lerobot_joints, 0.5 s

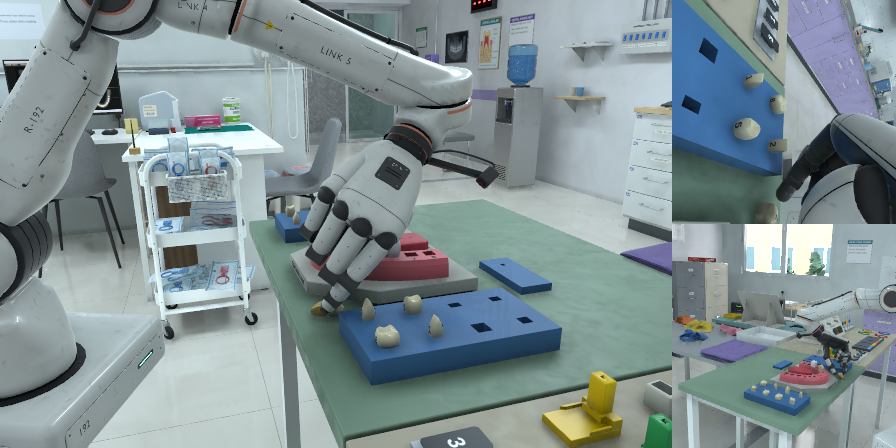R joints -16 27 87 -74 135 55, 497 46 36, -50 7 -86, -13 -99 0, 17, tips 21 40 176, 22 94 178, 9 62 105, -14 57 94, -30 56 84. Torso joints 355. Base. Camera 571 -543 301, -12 95 -28, 99 12 -2
{"j1.pos": -16.1, "j2.pos": 26.8, "j3.pos": 86.9, "j4.pos": -74.3, "j5.pos": 135.0, "j6.pos": 54.7, "grip.pos": 12, "thumb_x.pos": 21.2, "thumb_y.pos": 39.8, "thumb_z.pos": 176.3, "index_x.pos": 21.9, "index_y.pos": 93.7, "index_z.pos": 178.1, "middle_x.pos": 9.1, "middle_y.pos": 62.1, "middle_z.pos": 105.5, "ring_x.pos": -13.9, "ring_y.pos": 57.4, "ring_z.pos": 93.5, "little_x.pos": -30.4, "little_y.pos": 56.0, "little_z.pos": 84.5, "t1.pos": 354.8, "forward.pos": 0.0, "left.pos": 0.0, "turn_left.pos": 0.0}

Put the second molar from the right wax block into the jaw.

{"j1.pos": -16.3, "j2.pos": 27.3, "j3.pos": 88.0, "j4.pos": -72.2, "j5.pos": 132.1, "j6.pos": 57.5, "grip.pos": 12, "thumb_x.pos": 21.1, "thumb_y.pos": 40.0, "thumb_z.pos": 176.3, "index_x.pos": 21.6, "index_y.pos": 94.1, "index_z.pos": 178.0, "middle_x.pos": 9.0, "middle_y.pos": 62.0, "middle_z.pos": 105.5, "ring_x.pos": -14.0, "ring_y.pos": 57.5, "ring_z.pos": 93.1, "little_x.pos": -30.2, "little_y.pos": 56.0, "little_z.pos": 84.5, "t1.pos": 354.8, "forward.pos": 0.0, "left.pos": 0.0, "turn_left.pos": 0.0}
